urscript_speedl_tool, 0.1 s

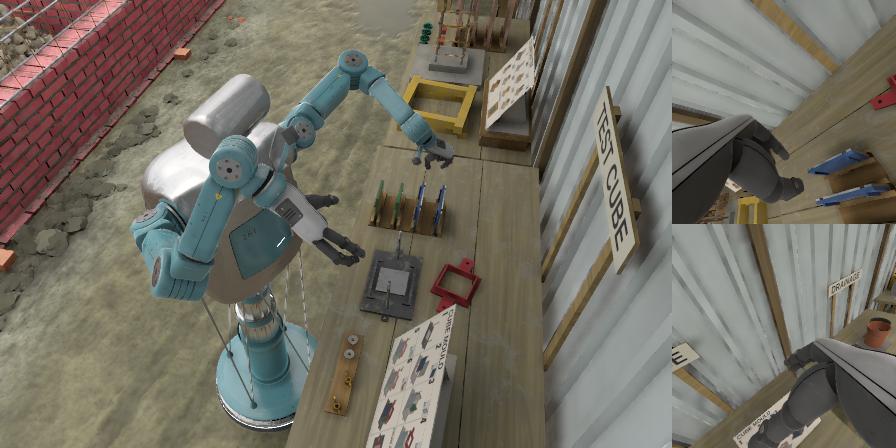R 1 661 604, 65 65 40, 34 21 -91, 96, tips 15 -12 123, 21 106 124, 4 106 125. L 304 1113 1281, -8 95 29, -99 -5 -11, 19, tips 15 -23 125, 15 -70 125, 6 -44 74. Base. Camera 1421, -2 73 68, 100 2 0

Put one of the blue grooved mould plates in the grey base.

speedl(in_tool([0.000, 0.000, 0.000, 0.00, 0.00, 0.00]), a=5) # right
rq_move(0) # right
set_thumb([0.000, 0.000, 0.000]) # right
set_index([0.000, 0.000, 0.000]) # right
set_middle([0.000, 0.000, 0.000]) # right
speedl(in_tool([0.025, -0.092, 0.197, 0.31, -0.60, 0.44]), a=5) # left
rq_move(206) # left
set_thumb([0.000, 0.000, 0.000]) # left
set_index([0.000, 0.000, 0.000]) # left
set_middle([0.000, 0.000, 0.000]) # left
set_base([0.000, 0.000, 0.00])
